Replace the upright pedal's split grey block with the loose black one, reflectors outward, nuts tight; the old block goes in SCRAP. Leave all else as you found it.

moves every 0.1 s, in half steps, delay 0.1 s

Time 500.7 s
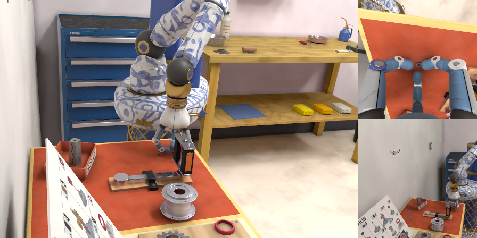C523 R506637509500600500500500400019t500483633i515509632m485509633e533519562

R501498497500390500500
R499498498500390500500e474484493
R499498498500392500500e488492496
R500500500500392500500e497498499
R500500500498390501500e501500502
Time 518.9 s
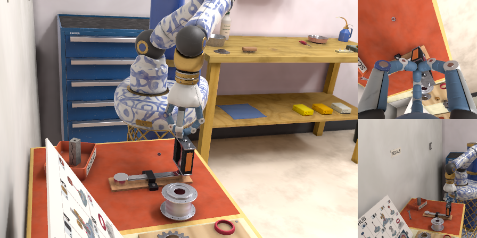C523 R510610482500600500570500429004t500490632i508505633m491505632e533523556

R498502501500614500500
R498502501502614499500
R498500501500614500500
R500500500500614500500
R500500500500614500500
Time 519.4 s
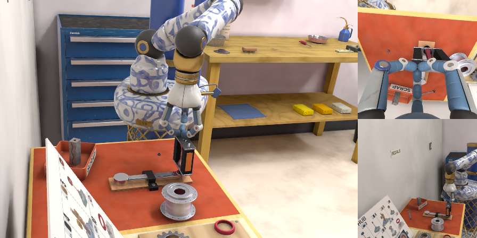C523 R510610481500600500475500403004t500490632i508506633m491505632e539531555

R500500500499614498500
R500500500499614498500
R500500500500614500500
R500500500500614500500
R499500503500614500500
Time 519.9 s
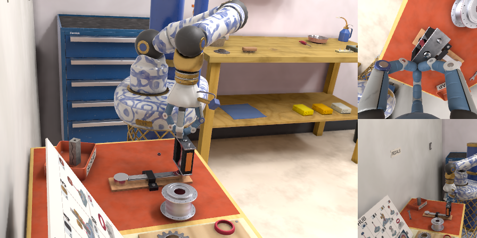C523 R510610481500600500404500472004t500490632i508506633m491505632e544539555

R501500502500614500500e515534498
R500500500500614500500
R500500500500614500500e504510500
R500500500499614498500
R500500500500610500500t500504497i494495495m506497495e501500502
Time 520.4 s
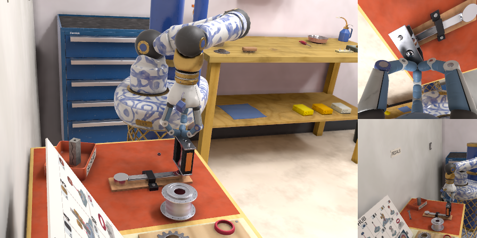C523 R510610481500600500427500568004t500490632i508506633m491505632e547545554

R500500500500594500500t500501499i498498498m502499498
R500500500500570500500t500499500i501500500m499500500
R500500500500538500500t500498500i501501500m499501500
R500500500500514500500t500498500i502502500m498501500
Rt500497500i502502500m497502500
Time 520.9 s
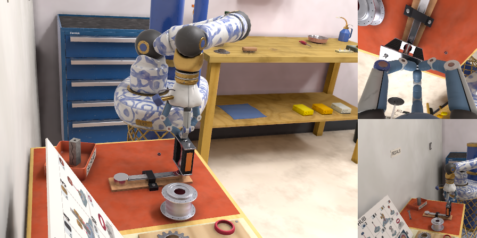C523 R510610481500600500482500598006t500489632i510506633m490505632e547546553

Rt500496500i504502500m496502500
hold
R500498500500492500500
R500498500500454500500
R500500500500412500500
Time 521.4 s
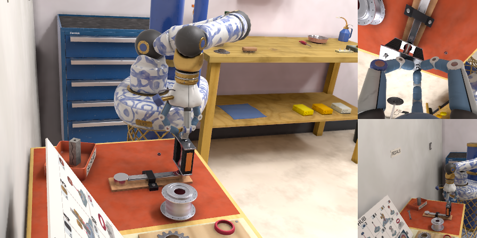C523 R510610481500600500477500597015t500485632i513508633m487507632e547546554

R498500501500388500500
R498500501500384500500e489474505
R500500500498386501500
R500500500498386501500
R500498500500386500500
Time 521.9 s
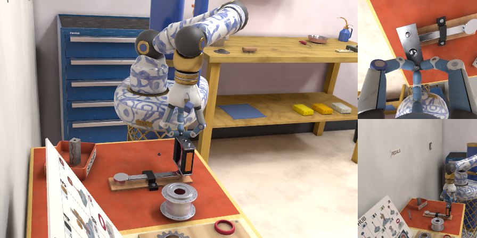C523 R510610481500600500410500543015t500485632i514508633m486507632e545540555

R500498500501384502500
R500498500501384502500
R500500500500384500500
R498500501500386500500
R498500501500386500500
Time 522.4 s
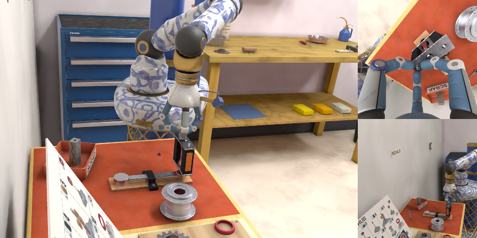C523 R510610481500600500424500435015t500485632i514508633m486507632e539530555

R500498500500386500500
R500498500500386500500
R500500500498386501500
R498500501499384503500
R500498500501384502500
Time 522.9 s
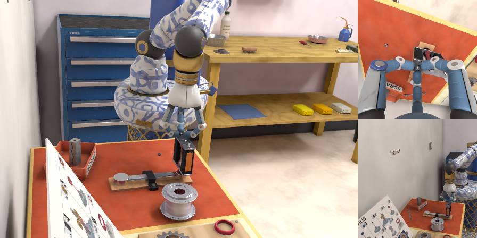C523 R510611482500600500518500402015t500485632i514508633m486507632e532522556

R499498498501386502500
R499500498500386500500
R500500500500386500500
R500500500500384500500
R500498500500384500500t500503501i497498500m502499501e486490500
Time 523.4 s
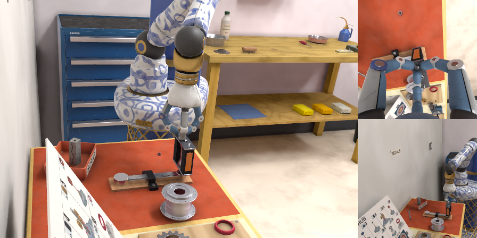C523 R510611481500600500594500466015t500485632i514508633m486507632e523516555

R501498502501386502500t500505501i496497500m504498501e503500501
R501500502499390503500t500505500i495497499
R501500502500406500500t500505500i495497500m505498500e501498502
R500500500500430500500t500500499i498499500m505497500
R502502499500466500500t500501499i499499499m503499498
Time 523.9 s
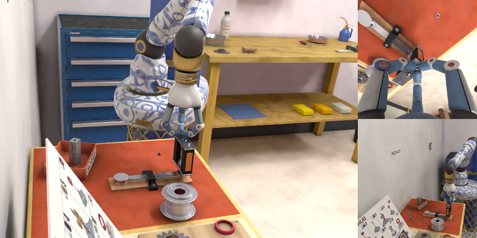C523 R510610482500600500583500556006t500490633i509505633m490506634e521514555

R500502500500500500500t500503497i496498496m505497495
R500500500500550500500
R500500500500592500500m504498497
R500500500500610500500
R500500500500614500500i496497497m505498497
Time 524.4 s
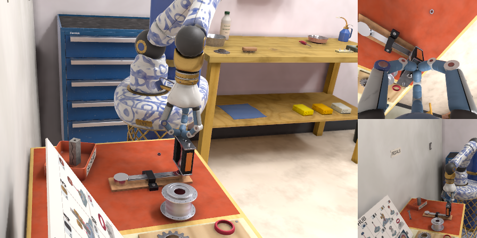C523 R510610482500600500597500525005t500490632i509505632m491505632e524516555

R500500500499614498500t500504498i495496496m505498496
R500500500499614498500i494496496m506497496
R500500500500614500500t500505497i494496495m507497495
R500500500500614500500i493495495
R500500500499614498500t500506496i493495494m508496494e521522499
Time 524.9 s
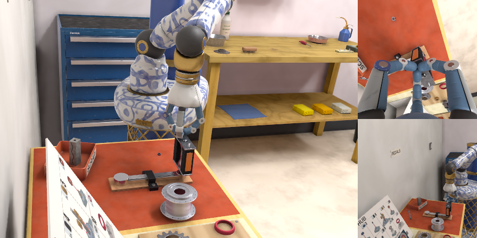C523 R510610481500600500570500429004t500490632i508505632m491505632e533523556

R498502501499614498500
R498500501502612499500
R501500502502614499500
R500500500500614500500
R500500500500614500500
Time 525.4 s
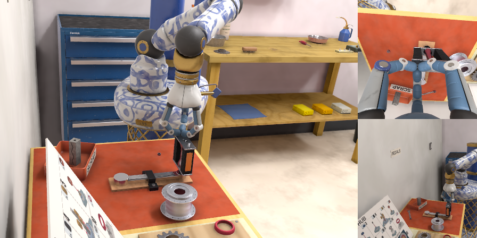C523 R510610481500600500475500403004t500490632i508505632m491505632e539530555

R500500500500612500500
R500500500499614498500
R501500502500614500500
R501500502500614500500
R501500502500612500500e518536498
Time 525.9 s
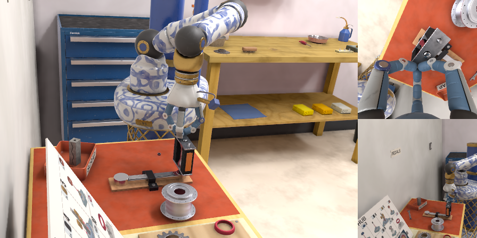C523 R510610481500600500404500472004t500490632i509506632m491505632e544538555

R500500500500614500500i493493494
R500500500500614500500
R500500500500614500500e506510501
R500500500500614500500
R500500500500610500500t500504497i494495495m506497495e503506501
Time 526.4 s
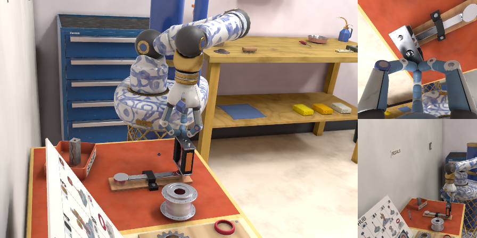C523 R510610481500600500427500569004t500490632i509506632m491505632e547545554

R500500500500592500500t500501499i498498498m502499498e498490504
R500500500500562500500t500499500i501500500m499500500
R500500500500494500500i501501500m499501500
R500500500500426500500t500498500i502502500m498501500
R498500501500392500500t500497500i503502500m497502500
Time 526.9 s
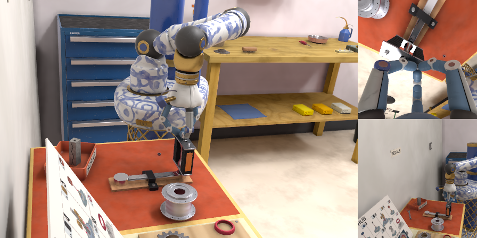C523 R510610481500600500460500592006t500490632i510506632m491505632e547544554

R498500501498386501500t500496500i503502500m496502500
R500498500498386501500
R500498500500384500500t500497500
R500498500501384502500i501500501
R500500500500384500500
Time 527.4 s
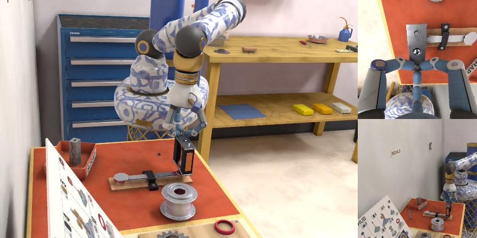C523 R510610481501600500401500513014t500485632i513508632m487508632e542535555

R500500500500384500500t500500501
R498500501500386500500
R500498500498386501500e483478504
R500498500498386501500
R500500500501386502500
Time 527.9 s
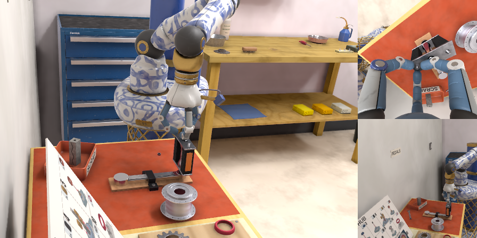C523 R510610481500600500439500420015t500484633i513508633m486508632e537527556

R498500501501386502500
R500500500500386500500
R500498500500386500500
R500498500501386502500
R499500498501388502500
